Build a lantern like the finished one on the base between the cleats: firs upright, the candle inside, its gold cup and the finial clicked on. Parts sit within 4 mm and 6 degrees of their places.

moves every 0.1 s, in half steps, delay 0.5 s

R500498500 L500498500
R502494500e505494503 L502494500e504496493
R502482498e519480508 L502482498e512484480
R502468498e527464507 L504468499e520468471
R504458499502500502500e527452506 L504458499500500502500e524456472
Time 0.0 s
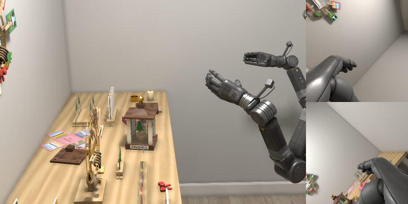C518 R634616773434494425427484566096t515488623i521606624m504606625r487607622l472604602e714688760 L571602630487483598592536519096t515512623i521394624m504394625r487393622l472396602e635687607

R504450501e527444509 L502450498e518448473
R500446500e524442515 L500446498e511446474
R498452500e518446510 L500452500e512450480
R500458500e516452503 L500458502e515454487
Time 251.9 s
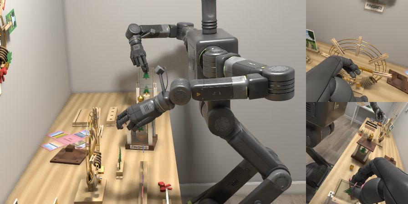C518 R490626762527596492500492400000t515539624i524552625m506552625r490542556l478541551e544586820 L483624572460570559583500556050t515485624i524421625m506421625r490460566l478461559e601586554

R498550500
R498556500
R498558500
R498560502
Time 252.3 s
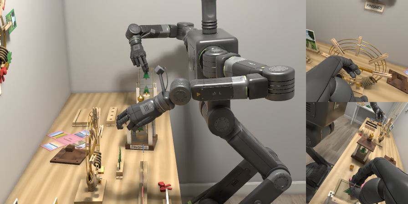C518 R490626762527596492500492400000t516539624i524552625m507552625r490543556l478541551e544586820 L483624572460570559583500556050t515485624i524421625m506421625r490460566l478461559e601586554

R498556502
R498548500
R498540500
R498530500
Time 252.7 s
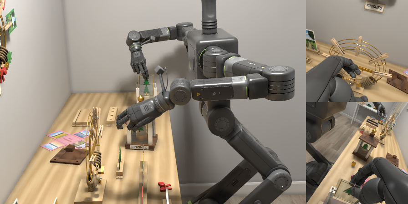C518 R490637762527596492500492400000t516539624i524552625m507552625r490543556l478541551e543587820 L483624572460570559583500556050t515485624i524421625m506421625r490460566l478461559e601586554

R498520500t502512496i498494498m499494497
R498510500t500504499i499498499m499498499
Rt500499500i500501500m500501500
Rt500499500i500501500m500501500
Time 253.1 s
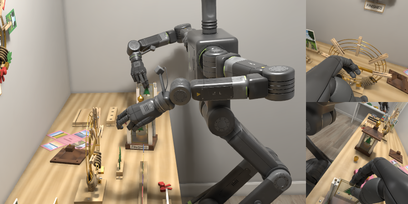C518 R490649762527596492500492400000t516539624i524552625m507552625r490543556l478541551e542589819 L483624572460570559583500556050t515485624i524421625m506421625r490460566l478461559e601586554

Rt500498500i500502500m501502500
Rt500498500i500502500m500503500
Rt500494500i500507500m500507500r500499501l500499501
Rt500493500i500509500m499508500r500499502l501498503
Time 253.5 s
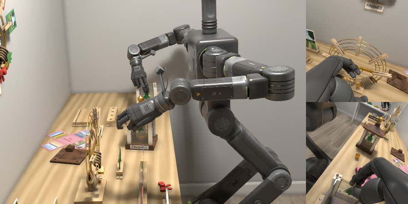C518 R490654762527596492500492400000t516539624i524552625m507552625r490543556l478541551e541590819 L483624572460570559583500556050t515485624i524421625m506421625r490460566l478461559e601586555

Rt500496500r500499505l501498505
Rr500499504
Rr500499506
Rm500501500r500499505l500501503
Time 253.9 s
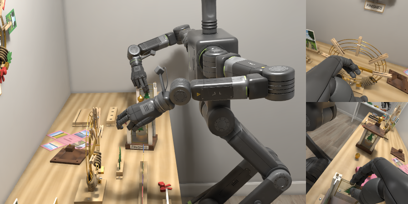C518 R490654762527596492500492400003t516536624i524554625m508554625r490543556l478541551e541591819 L483624572460570559583500556050t515485624i524421625m506421625r490460566l478461559e600586554

Rr500499504
Rr500500502l500500503
Rr500500501
R498498502
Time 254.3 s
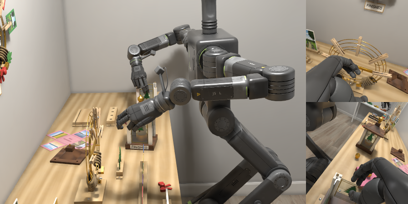C518 R490654762527596492500492400017t515531624i524563625m507563625r490541560l479539555e541590819 L483624572460570559583500556050t515485624i524421625m506421625r490460566l478461559e601586555

R498488502
R498474500
R499456496500502500500
R498448489500504498500t499497500i500503500m500503500
